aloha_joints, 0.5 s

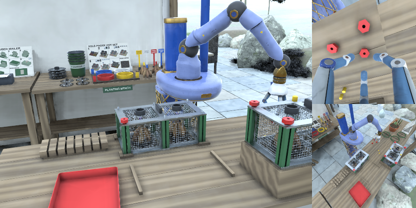R joints -30 49 19 97 -25 38 24, 410 338 68, 0 -1 -100, 77 63 -1, 52, tips 0 -34 147, 29 17 147, -29 17 147. Torso joints 582. Base. Camera 1537 -595 584, -91 24 -33, 27 96 -3
[-0.523, 0.860, 0.338, 1.699, -0.431, 0.667, 0.412, 0.37, 0.000, -0.034, 0.147, 0.029, 0.017, 0.147, -0.029, 0.017, 0.147, 0.582, 0.000, 0.000, 0.000]

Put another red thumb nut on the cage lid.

[-0.558, 0.946, 0.304, 1.685, -0.465, 0.593, 0.419, 0.37, 0.000, -0.034, 0.147, 0.029, 0.017, 0.147, -0.030, 0.017, 0.147, 0.582, 0.000, 0.000, 0.000]
